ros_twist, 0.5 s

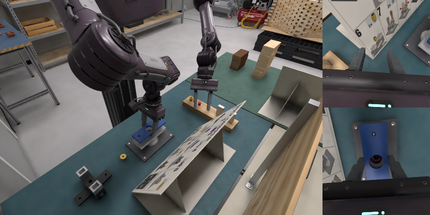R 237 -135 893, -2 -20 -98, -99 11 0, 51. L 371 67 935, 32 -56 -77, -87 -50 1, 46. Base. Camera 578 -476 1455, -46 57 -68, 79 61 -2

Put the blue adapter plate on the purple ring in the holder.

right_twist: {linear: {x: 0.000, y: 0.000, z: -0.012}, angular: {x: 0.00, y: 0.00, z: 0.00}}
right_gripper: {position: 0.042}
left_twist: {linear: {x: -0.002, y: -0.001, z: 0.001}, angular: {x: 0.00, y: 0.00, z: 0.00}}
left_gripper: {position: 0.046}
cmd_vel: {linear: {x: 0.000, y: 0.000}, angular: {z: 0.000}}
